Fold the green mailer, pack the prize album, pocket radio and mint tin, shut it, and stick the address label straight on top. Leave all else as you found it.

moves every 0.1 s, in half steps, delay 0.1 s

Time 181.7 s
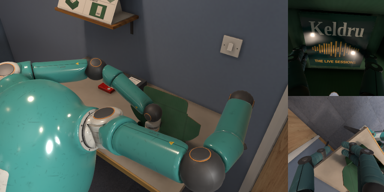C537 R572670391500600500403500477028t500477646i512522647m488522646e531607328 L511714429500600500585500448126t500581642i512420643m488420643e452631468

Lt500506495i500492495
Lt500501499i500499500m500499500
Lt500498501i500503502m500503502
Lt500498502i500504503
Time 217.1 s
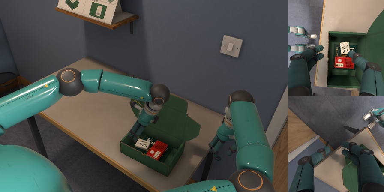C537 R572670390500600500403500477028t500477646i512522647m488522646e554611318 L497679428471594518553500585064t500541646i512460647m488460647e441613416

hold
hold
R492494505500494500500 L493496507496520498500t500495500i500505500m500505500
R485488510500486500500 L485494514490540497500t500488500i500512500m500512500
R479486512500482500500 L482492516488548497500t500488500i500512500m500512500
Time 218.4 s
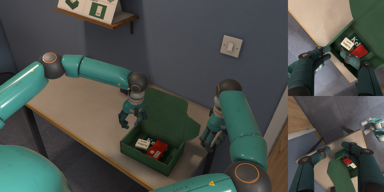C537 R563664396500600499413499451028t500477646i512522647m488522646e553610322 L489676435490598514598507517024t500520644i512479646m488479646e422607433

R479488512500484500500 L484494516488550497500
R481488510500484500500 L482494516488550497500m500498501
R481486510500484500500 L484492518488548497500
R481486512500484500500 L484494516490548497500
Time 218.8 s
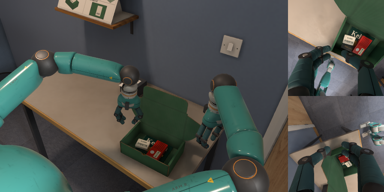C537 R558661398500600499420500441028t500477646i512522647m488522646e552609324 L485674439497600508598505479027t500523645i512478646m488478646e414608438

R481486512500484500500 L484494516490550497500
R481486512500484502500 L482494518491550495500
R481488512500484502500 L482494516495548490500
R481488510500484500500e495486511 L482492516499548488500e456500519
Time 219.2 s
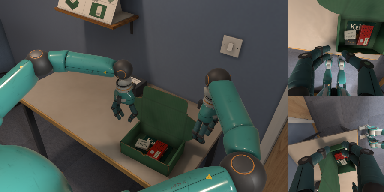C537 R554658401499600499427499431028t500477646i512522647m488522646e551608326 L482673442502600501584499445028t500523646i512478646m488478646e408610442

R481486510500482500500e493486511 L482492516503548486500e454500517
R481486514500484500500e493492515 L482494516504548483500e450504517
R484488516500484500500e494498519 L484494516502548484500e451506515
R486486520500484500500 L484494516502546484500
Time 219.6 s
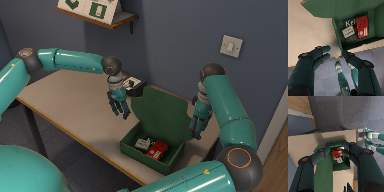C537 R550655403500600499436499423028t500477646i512522647m488522646e550606329 L478671445513599501558493419028t500523646i512478646m488478646e397611446

R489488525500484500500 L482494516502546484500
R493490531500488500500 L482492518504548483500
R500492534500490500500 L482494518502548484500
R508494533500494500500 L484494516502548484500
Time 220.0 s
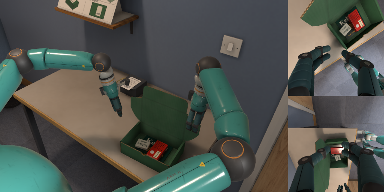C537 R548652409499600499445499417028t500477646i512522647m488522646e548606335 L474670449525597496525490404028t500523646i512478646m488478646e387613449

R511498533 L484496516502548484500
R511500533500498500500 L482496518504548483500
R511500533 L482494518502546482500
R513500533 L484492518502548482500
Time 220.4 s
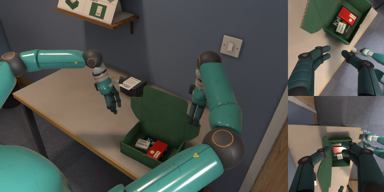C537 R550652416499600499447499415028t500477646i512522647m488522646e545606343 L471669452534593488489491401028t500523646i512478646m488478646e378617451

R513502533 L486494520504548483500
R513504533 L493494531504546483500e498514502
R511506531 L507494546503542486500e516512500
R509512531 L531494565501528492500
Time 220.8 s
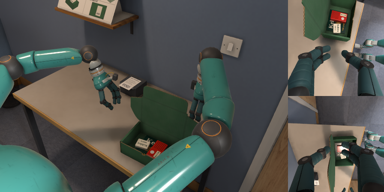C537 R553652424499600499447499415028t500477646i512522647m488522646e541607351 L469667458539589478456497410028t500523646i512478646m488478646e374621451

R507520527 L552502577500512496500
R500524520 L569510563
R493528511 L572520539
R492518505 L548518515502500502500
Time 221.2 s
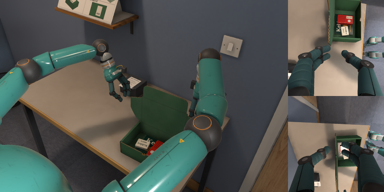C537 R554657429500600499447499415028t500477646i512522647m488522646e537609357 L480668471540588473447498415028t500523646i512478646m488478646e390624450

L519506504
hold
hold
R502518500t500501500 L508516495t500499500
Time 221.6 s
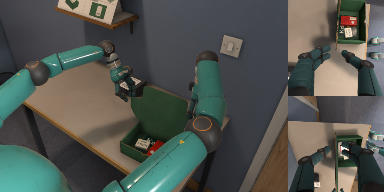C537 R553658429500600499447499415028t500477646i512522647m488522646e537611357 L484669473539588474447498415028t500523646i512478646m488478646e399625448

R502534500498500502500t500504498i500497499m500497499 L515532492t500496499i500503500m500503500
R502542500t500502500i500498500m500498500 L517538490t500498500i500502500m500502500
R500540502t500504499i500497499m500497499 L517534490t500495499i500503499m500504499
R500540502t500508498i500494499m500495499e504512500 L515536490498500500500t500501500i500500501m500501500
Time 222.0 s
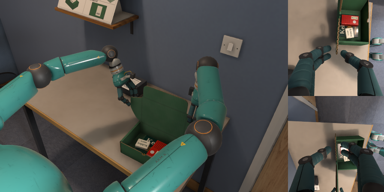C537 R553665429499600498447498415023t500479645i512520646m488520646e538614357 L487675471539588474447498415023t500520645i512480646m488480646e401628447

R502538500t500499501i500500501m500500501 L515534490i500500501
R500522500500500500500i500502501 L509520493
R500510500 L504508498
Rt500498500m500501500
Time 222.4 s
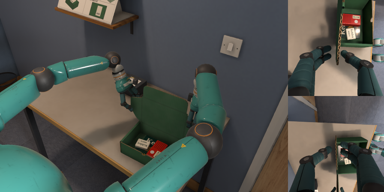C537 R553671429499600498447498415022t500480646i512519647m488519647e539616357 L490681469539588473447497415024t500521645i512480647m488480646e403631447

R500500500t500505500i500495500m500495500 Lt500497500i500505499m500504500
Lt500496500i500506499m500505500
Rt500505500i500495500m500494500 Lt500496500i500506499
Rt500505500i500495500m500494500 Lt500496500i500505500m500505500
Rt500505500i500495500m500494500 Lt500496500i500504500m500505500
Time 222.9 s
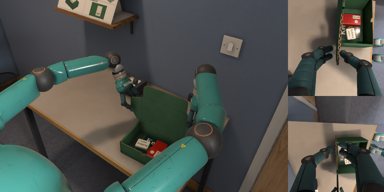C537 R553671429499600498447498415014t500484646i512515647m488515647e539616357 L490681470539588473447498415016t500518645i512485646m488484646e403631446

Rt500505500i500495500m500494500 Lt500496500i500504500m500505500
Rt500505500i500494500m500494500 Lt500496500i500505500m500505500
Rt500505500i500494500m500494500 Lt500496500m500505500
Rt500503500i500497500m500498499 Lt500496500i500505500m500505500
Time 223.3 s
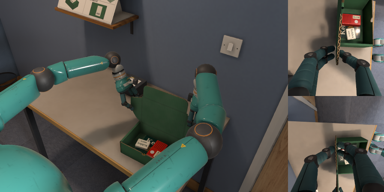C537 R553671429499600498447498415002t500490646i512509647m488509647e539616357 L490681470539588473447498415006t500513645i512490646m488490647e403631446

Rt500506497i500496498m500495497 Lt500496500i500504500m500505500
Rt500511494i500492496m500491495 Lt500499499i500501499m500502499
Rt500515492i500489494m500487494 Lt500493496i500505497m500505497
Lt500488494i500509496m500509495
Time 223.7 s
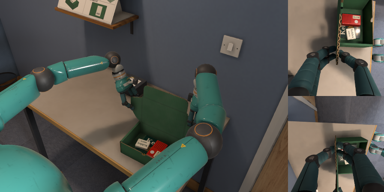C537 R553671429499600498447498415000t500492646i512507647m488507647e539616357 L490681470539588473447498415000t500511646i512493647m488493647e403631446

Ri500489495 Lt500486493i500510495m500510495
hold
Lt500487494i500509496
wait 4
R500498500
hold
hold
R498498496500516500500 L497500494500484500500
R493498493498532500500 L495500486500468502500
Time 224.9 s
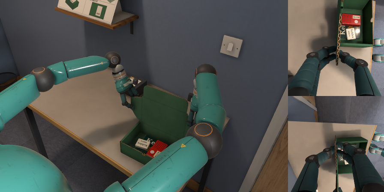C537 R553671429499600498446498416000t500492645i512507646m488507647e539616357 L490681470539588474448498414000t500509644i512494646m488494646e403631446

R491498491498538500500 L490498483500462502500
R491498491500538498500 L492498481500462500500
R489498491500538498500 L496498482500462500500m500511495
R489498493500538500500 L498500482500462502500
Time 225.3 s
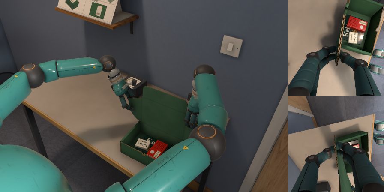C537 R552671427499600498425498434000t500492645i512506646m488508647e540616355 L488681466544589486474498403000t500509644i512495646m488493646e393629450

R487498493500538500500e505490489 L500498480500462500500
R487500495500538500500t500515492i500492496m500486494e503488494 L500498480500462500500m500513494e484474502
R486498497500538500500 L502498480500462500500
R486498497500538500500 L504498479500462500500
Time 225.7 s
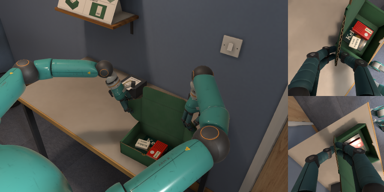C537 R550671425499600498410498457000t500492645i512505646m488508647e542614352 L488681463546589500502498400000t500509644i512495646m488493646e388625450

R484498498500538500500 L506498479500462500500
R484498500500538500500 L508498481500462500500
R484498502500538500500 L510498481500464500500
R484498502500538500500 L510498481500462502500
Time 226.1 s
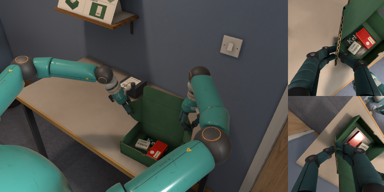C537 R547671425499600498401498485000t500492645i512506646m488507647e543614351 L488681460544589513530499405000t500508644i512494646m488493646e388621450

R484498504500536500500 L510498483500462502500
R486498503500538500500 L512498483500462500500
R484498504500538500500e496490504 L512500485500462500500
R485498506500538500500 L512500485502462502500
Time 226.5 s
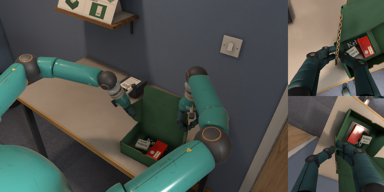C537 R544671425499600498401499513000t500491645i512506646m488506647e543614351 L490681456538589524555499417000t500508644i512494646m488493646e393618449

R485498506500536500500 L514500484502462502500
R484498504502536498500 L514500484502462500500
R482500500506536497500 L512502485506462497500
R481502496510536495500 L510506483509464493500e539492484
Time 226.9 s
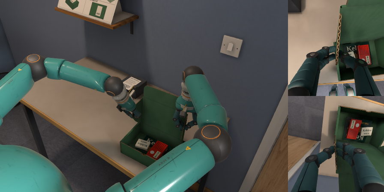C537 R542671425500600499408500540000t500491645i512506646m488506647e542612351 L492681454530589535576500435000t500508644i512494646m488493646e401617446

R481506490517528490500 L506510479515472488500
R478510482523520486500 L502516480521478486500
R477514476529514485500 L496520478526486483500
R479518472530508483500e525492435 L492524479530492481500
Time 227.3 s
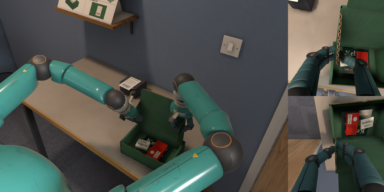C537 R537673422508599512418500557000t500492645i512507646m488506647e546611343 L492683450529581551587499452000t500508644i512494646m488493646e407616444

R481524470532502481500e520490438 L490528481532496479500
R481528472532500479500e518500444 L490530483532500481500
R483530476532498479500 L490532485534502482500
R485534475530496479500 L491534487534504482500
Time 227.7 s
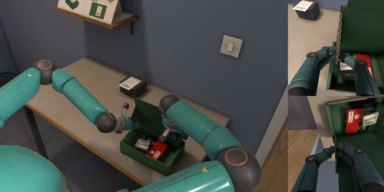C537 R533677416523591535419498558000t500492645i512506646m488506647e551609330 L490687446539561569588497453000t500508644i512494646m488494646e410621443

R488534477528494477500 L493534489534506482500e529538487
R490532479528494477500 L493532493533506485500e536522480
R495520488517496486500 L496520496519504492500e528508483
L500510500508502497500
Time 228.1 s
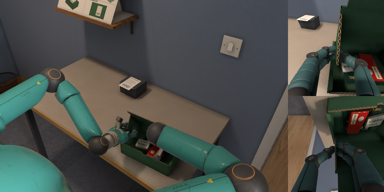C537 R531684411533578554416499554000t500492645i512507646m488506647e553614323 L488693444548539579586498449000t500509644i512494646m488494646e416628441

R500500502
R500500502500500500500
hold
hold
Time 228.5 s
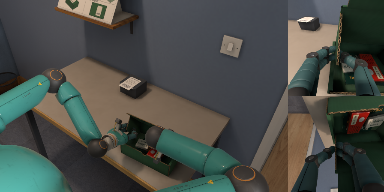C537 R531684411534577554416499554000t500492645i512507646m488506647e554615323 L488693444549537579586498448000t500509644i512494646m488494646e417628440

Rt500508496i500495498m500494497 Lt500482490i500516492m500516492
Rt500499500i500499500m500499500 Lt500479488i500519490m500519490
Rt500499500i500502500m500502500
Rt500498500i500503500m500503500
Rt500498500i500505500m500504500
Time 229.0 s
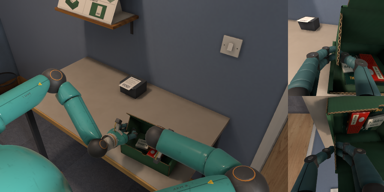C537 R531684411534577554416499554001t500489646i512507646m488507647e554615323 L488693444549537579586498448000t500508644i512494646m488494646e417628440

Rt500493499i500508500m500509500
Rt500484499i500516500m500517500
Rt500474498i500522500m500522500
Rt500479500i500522501m500522500
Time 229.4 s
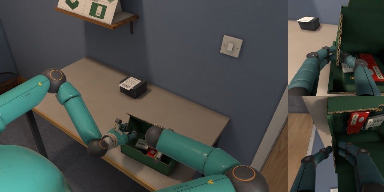C537 R531684411534577554416499554018t500481645i512516646m488516647e554615323 L488693444549537579586498448000t500508644i512494646m488494646e417628440

Rt500489500i500515500
hold
hold
Ri500501500
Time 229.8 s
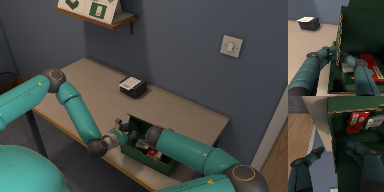C537 R531684411534577554416499554059t500461645i512537647m488537647e554615323 L488693444549537579586498448000t500508644i512494646m488494646e417628440

hold
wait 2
R499488486496500504500
R496466462487500509500
R511462449483500512500
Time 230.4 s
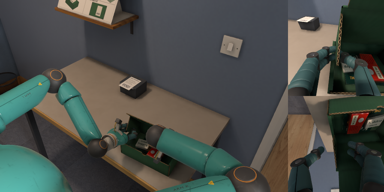C537 R531682409532579552416498554060t500461645i512538646m488538647e554614322 L488693444549537579586498448000t500508644i512494646m488494646e417628440

R543480451485500512500
R570498455487500509500
R578502456489500507500
R566486473486488503500
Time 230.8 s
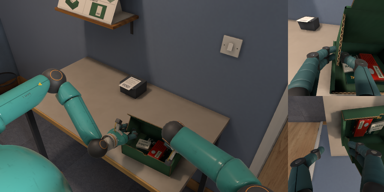C537 R540678399526586544416498554064t500461645i512538646m488546647e554610308 L489693444549537579585498448000t500509644i512495645m488494646e417628440

R544456501483470496500m500485499
R525430526483458492500m500475499 Lt500476487i500514492m500516492
R508426537483452492500m500491499e495474529 L496502504
R508426537483450492500m500499500
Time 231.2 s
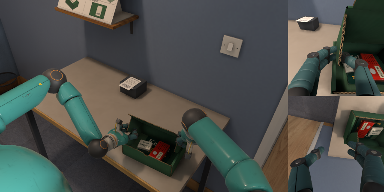C537 R548668400518590539405505532059t500461645i512538646m488536646e553608304 L489693444549537579585498448000t500510644i512496645m488495646e417628440

R508426537483448492500m500502501
R502432538483448492500m500502501
R490446537483450492500
R474464539483450490500
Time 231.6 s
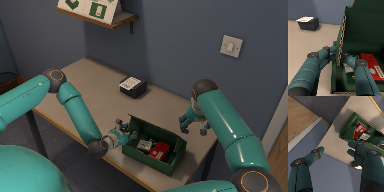C537 R549653408510594533401512494060t500461645i512538646m488538647e552603313 L489693444549537579585498448000t500509644i512496645m488495646e417628440

R456484541483450490500
R444496542483450492500e481486570
R438502543483450492500
R436504543483450492500
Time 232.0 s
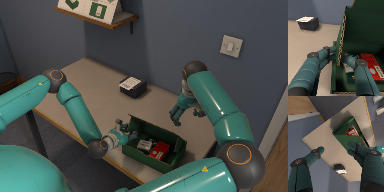C537 R539650417505597524412515456060t500461645i512538646m488538647e549600327 L489693444549537579585498448000t500509644i512496645m488495646e417628440

R436506541483450492500
R432508541483450492500
R428510544485452492500 Lm500518491
R420520543487460493500e457500573 Lt500488494i500508496m500509496
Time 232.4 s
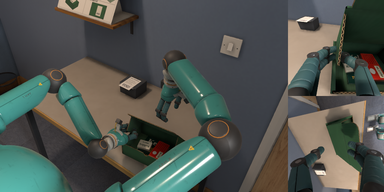C537 R524651425504599513435512425060t500461645i512538646m488538647e542600344 L489693444549537579585498448000t500509644i512496645m488495646e417628440

R411532535491476495500e460502560 Lt500501500i500501500m500501500
R428532524498488498500e472506543 Lt500501500i500499500m500499500
R463518510500496500500 Lt500502500i500497500m500497500
Lt500502500i500496500m500496500
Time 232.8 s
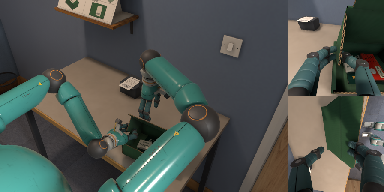C537 R508657431505600508449510414060t500461645i512538646m488538647e534601357 L488693444549537579585499448001t500512645i512495646m488494646e417628440

Lt500507500i500489500m500490500
L493500491t500510500i500489501m500490500e508494495
L481502472498500502500t500506500i500491501m500492500e515482490
L470502465494500505500t500501501e519472486
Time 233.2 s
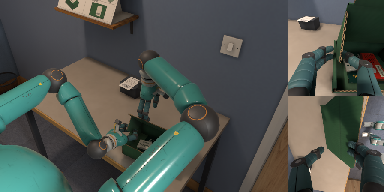C537 R508657431505600508449510415060t500461645i512538647m488538647e534601357 L487694443548538579586499448019t500520645i512485646m488485646e418627440

L465502469493500507500t500499500e513466489
L469508493493500507500t500499500e498474498
L480514522491498507500i500499500e481482510
L491518531493498507500
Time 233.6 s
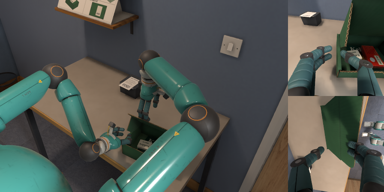C537 R508657431505599509449510415060t500461645i512538647m488538647e534601357 L481695439547544577586500448021t500520645i512482646m488482646e420621438

L500518518496500502500
Ri500501500 L501516506
hold
hold
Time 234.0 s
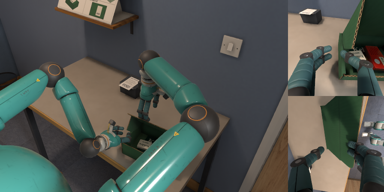C537 R508657431505599509449510415059t500461645i512538647m488537647e534601357 L481696441546546576586499448021t500519645i512481646m488482646e417621440

Lt500501501
hold
R502502504
R503502506
Lt500501502m500499501
hold
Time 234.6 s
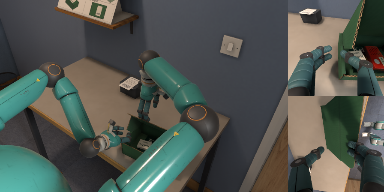C537 R508657431505600509449510415060t500461645i512538646m488538647e534601357 L481696441547546576586498448021t500519645i512481646m488482646e417621440

Lt500502502
hold
R504502502498500500500 L498514504
R508502499494500503500 L500516498
R505508491496500502500 L500516496
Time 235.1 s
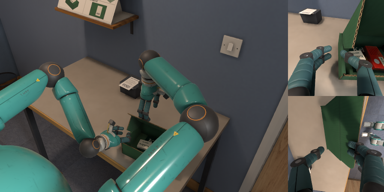C537 R508657431505600508449509415060t500461645i512538646m488538647e534601358 L480696441547546576586498448021t500519646i512481646m488481647e417621440

R494516481504500500500 Lt500503501
R487526475508500495500i500501501
R488532477506500495500m500501500 Lt500504501
R490538483
